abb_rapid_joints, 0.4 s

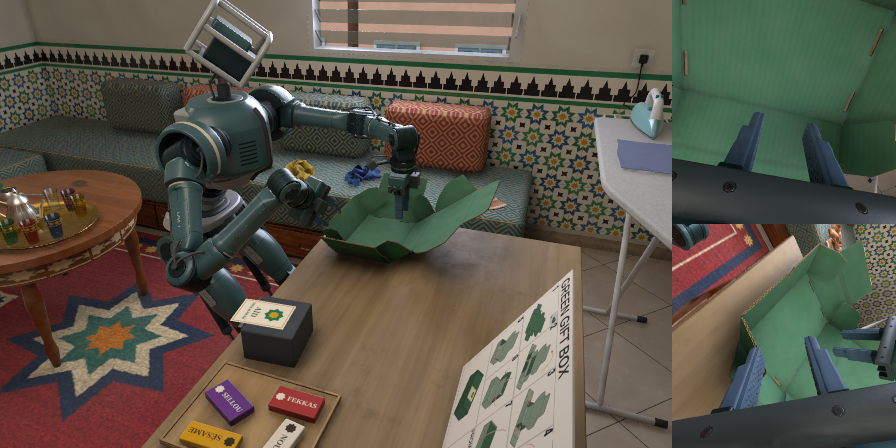R joints 30 43 -13 123 -90 87 -108, 406 -141 128, 18 74 -65, 28 60 75, 42. L joints 87 5 -77 59 80 -99 52, 558 17 89, 1 1 -100, 2 100 1, 41. Torso joints 290. Base. Camera 893 -1221 725, -35 81 -47, 92 39 -2
T_ROB_R: MoveAbsJ [30.1,43.2,-12.8,123.4,-90.4,86.7,-108.2], vmax, fine, tool0;
T_ROB_R: g_MoveTo 42.4;
T_ROB_L: MoveAbsJ [86.9,5.3,-77.1,59.1,79.6,-99.4,51.5], vmax, fine, tool0;
T_ROB_L: g_MoveTo 40.8;
Set_torso [290.1];
Set_base [0.0,0.0,0.0];

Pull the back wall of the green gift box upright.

T_ROB_R: MoveAbsJ [42.6,42.5,-27.9,130.3,-113.6,94.3,-107.2], vmax, fine, tool0;
T_ROB_R: g_MoveTo 60.5;
T_ROB_L: MoveAbsJ [89.2,14.7,-73.9,59.8,83.7,-103.9,43.9], vmax, fine, tool0;
Set_torso [288.1];
Set_base [0.0,-0.1,0.0];
